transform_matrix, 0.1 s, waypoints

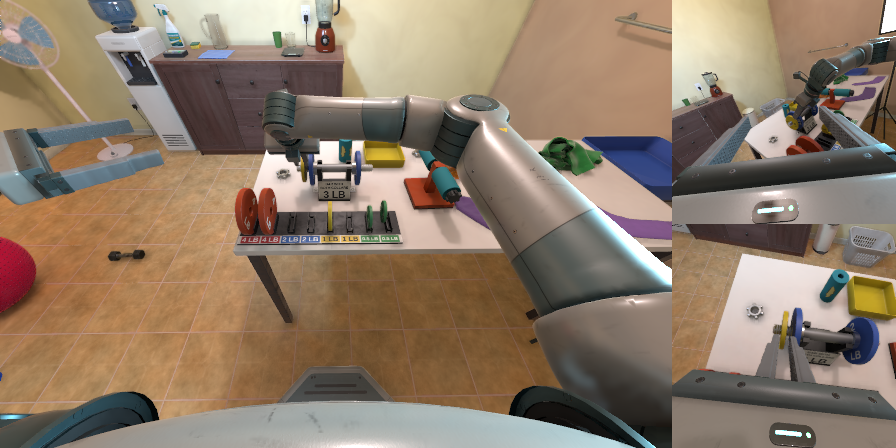R 726 102 156, 59 0 -80, 0 -100 0, 18. L 510 358 349, 72 -67 -16, -69 -72 -6, 128. Base. Camera 132 2 567, 64 -1 -77, -1 -100 0
right matrix: 0.804 0.001 0.594 0.726 0.000 -1.000 0.002 0.102 0.594 -0.002 -0.804 0.156; gripper: 0.018
left matrix: 0.075 -0.689 0.721 0.510 -0.156 -0.722 -0.674 0.358 0.985 -0.061 -0.161 0.349; gripper: 0.128
base: 0.000 0.000 0.000

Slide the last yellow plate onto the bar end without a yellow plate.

right matrix: 0.803 -0.003 0.596 0.636 -0.002 -1.000 -0.002 0.063 0.596 0.001 -0.803 0.156; gripper: 0.036
left matrix: 0.075 -0.689 0.721 0.510 -0.157 -0.722 -0.674 0.357 0.985 -0.063 -0.162 0.350
